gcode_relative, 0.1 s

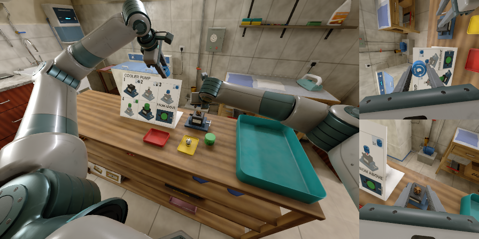R 690 226 1010, 62 32 -72, 46 -89 0, 46. L 633 416 1189, 62 12 -78, -72 -31 -62, 45. Camera 130 45 1384, 67 38 -63, 49 -87 0

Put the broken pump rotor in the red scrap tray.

T1 G91 G1 X1.9 Y1.7 Z-7.2
T2 G91 G1 X0.0 Y-0.1 Z0.0 A0.0 B0.0 C0.0 S29.5
